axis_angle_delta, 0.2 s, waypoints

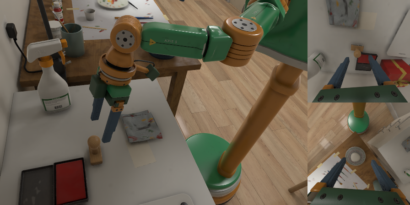R 328 36 1016, 0 0 -100, 0 100 0, 80. L 298 564 870, 13 23 -97, -85 52 1, 60. Camera 78 821 1291, 26 -66 -71, -88 -47 11

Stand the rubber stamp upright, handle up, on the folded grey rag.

right position: 0.0 0.0 0.0
left position: 0.6 0.0 0.1; rotation: 0.66 -0.45 -0.61 0.8
